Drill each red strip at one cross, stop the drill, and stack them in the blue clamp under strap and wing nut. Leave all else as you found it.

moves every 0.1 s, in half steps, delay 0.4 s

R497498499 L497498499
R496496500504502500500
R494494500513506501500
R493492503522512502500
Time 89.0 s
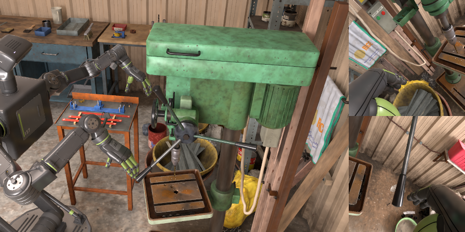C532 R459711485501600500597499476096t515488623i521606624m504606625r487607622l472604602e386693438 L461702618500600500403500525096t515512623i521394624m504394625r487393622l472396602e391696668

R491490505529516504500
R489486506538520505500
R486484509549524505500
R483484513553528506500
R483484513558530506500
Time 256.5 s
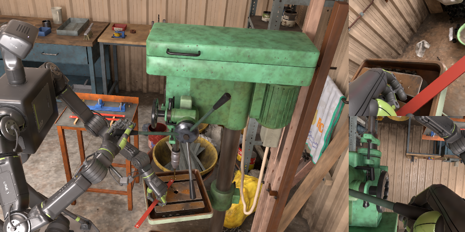C532 R468666493555439557480557580000t515557619i523559626m505538619r488548620l473550609e386721424 L490792515499600498417500556012t518473607i517434608m507457574r490460565l478461559e414726576

Ri497481492
Li500499500
Ri498480492
Ri497482493
hold
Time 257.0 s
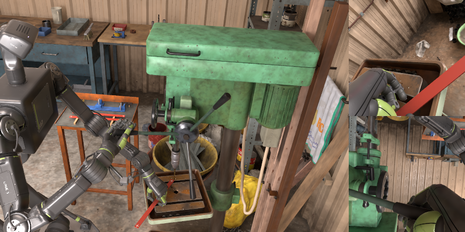C532 R468666493555439557480557580000t515557619i523558626m505538619r488548620l473550609e386721424 L490792515499600498417500556013t518473607i517434608m507456574r490460565l478461559e414726576

L501498497
Ri498481492 L505498496e510490498
L506498493e515486499
L507498495t499500499e514486497
Ri496484494 L509498495e513488495
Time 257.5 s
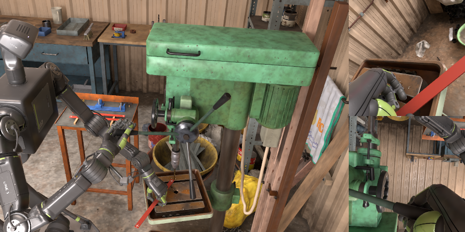C532 R468666493555439557480557580000t515557619i522559626m505538619r488548620l473550609e386721424 L490792514499600498417500556013t518473607i517433608m507456574r490460565l478461559e414726575

Ri496485494 L508498493e513488495
L504498494t500499500e509490496
R502500489i496483493 L501498497
hold
hold
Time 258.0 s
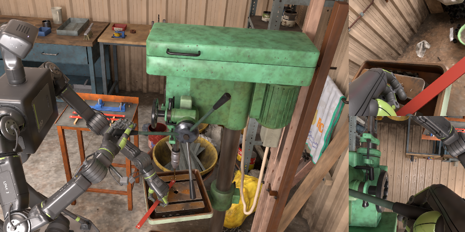C532 R468666493555439557480557580000t516557619i524558625m505538619r488548620l473550609e386721424 L493792513499600498417500556013t517473606i518433607m507456574r490460565l478461559e418723575

Rt506514492i497481492
hold
hold
Ri498480492
hold
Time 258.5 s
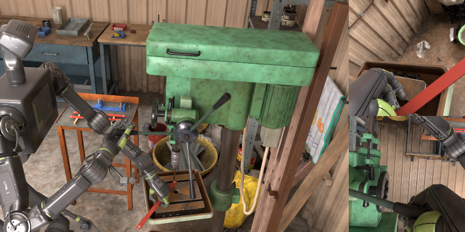C532 R468666493555439557480557580000t515557619i522559625m505538619r488548620l473550609e386721424 L493792513499600498417500556013t517473606i517433608m507456574r490460565l478461559e418722574

hold
Ri498481492
hold
Ri496483493
Ri495486495
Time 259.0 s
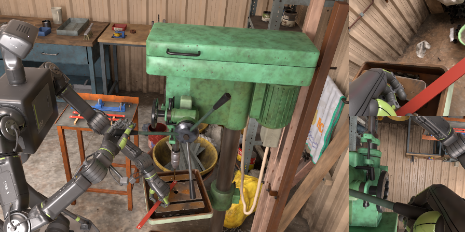C532 R468666493555439557480557580000t515557619i523558626m505538619r488548620l473550609e386721424 L493792513499600498417500556013t517472606i517433608m507456574r490460565l478461559e418722574

Ri496485494
Ri497481492
Ri497482492
Ri497482493
Rr500499499
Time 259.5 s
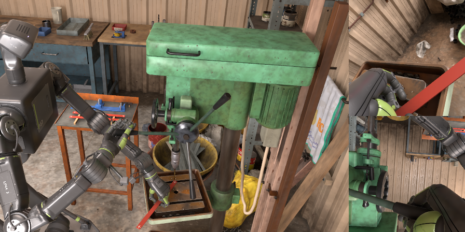C532 R468666493555439557480557580000t515557619i523558625m505538619r488548620l473550609e386721424 L493792513499600498417500556012t517472606i518433607m507456574r490460565l478461559e418722574

Ri497483493
hold
hold
Rr500501501
Ri496484494
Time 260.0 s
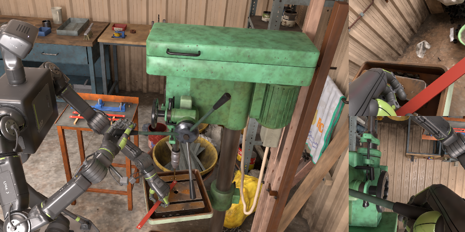C532 R468666493555439557480557580000t516557619i524558625m505538619r488548620l473550609e386721424 L493792513499600498417500556012t517472606i517433608m507456574r490460565l478461559e418722574

L497498499
Ri496483493r500499499 L496498500
Ri497482492r500498499 L493498503r500500501
Ri497481492 L489498504
Rr500499500 L489498504e497504516
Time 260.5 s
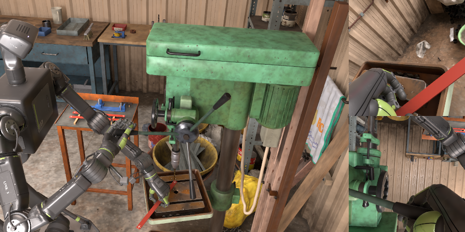C532 R468666493555439557480557580000t516557619i524558625m505538619r488549620l473550609e386721424 L493792513499600498417500556013t517472606i517433608m507456574r490460565l478461559e418722574

L491498504
Ri499480491 L491498504i500501500
Rm500499499
Ri497482493
Ri494489497m500498499
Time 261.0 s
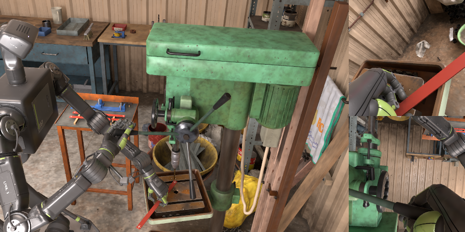C532 R468666493555439557480557580000t515557619i521559625m505538619r488548620l473550609e386721424 L491792514499600498417500556012t517472606i517433608m507456574r490460566l478461559e417723577

Ri494489496
Rt505512493i496483493
Rt506512493i497481492
hold
Ri497483493
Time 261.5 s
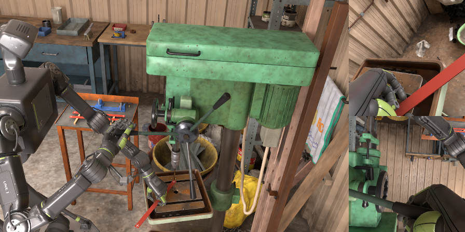C532 R468666493555439557480557580000t516558618i524558625m505539619r488548620l473550609e386721424 L490792515499600498417500556012t517472606i517434608m507456574r490460566l478461559e417724579

Ri496485494
hold
Ri496484494
Ri497483493
hold
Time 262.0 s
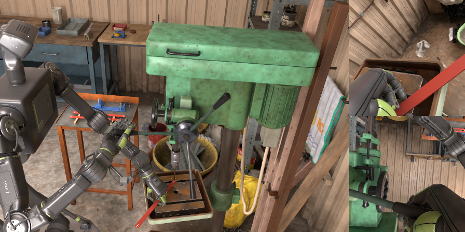C532 R468666494555439557480557580000t516558618i525557625m505538619r488548620l473550609e386721424 L490792515499600498417500556012t517472606i517434608m507456574r490460566l478461559e417724579

hold
Ri496484494
hold
hold
Ri497481492
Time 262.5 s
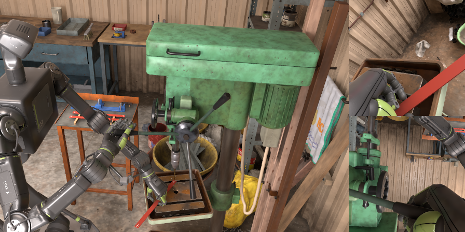C532 R468666494555439557480557580000t516558618i524558625m505538619r488548620l473550609e386721424 L490792515499600498417500556012t517472606i517434608m507456574r490460566l478461559e417724579

hold
hold
hold
hold
hold
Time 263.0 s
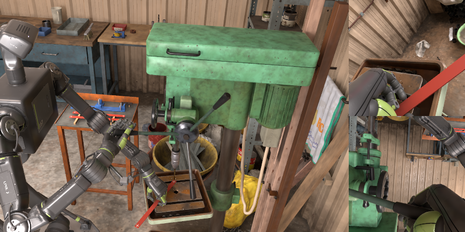C532 R468666493555439557480557580000t515558618i523558625m505538619r488548620l473550609e386721424 L490792515499600498417500556012t517472606i517434608m507456574r490460566l478461559e417724579

hold
hold
hold
hold
hold
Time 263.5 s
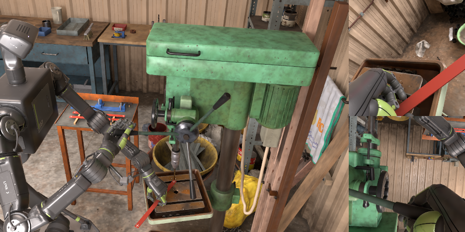C532 R468666493555439557480557580000t515558618i523558625m505538619r488548620l473550609e386721424 L490792515499600498417500556012t517472606i517434608m507456574r490460566l478461559e417724579

hold
hold
hold
hold
hold
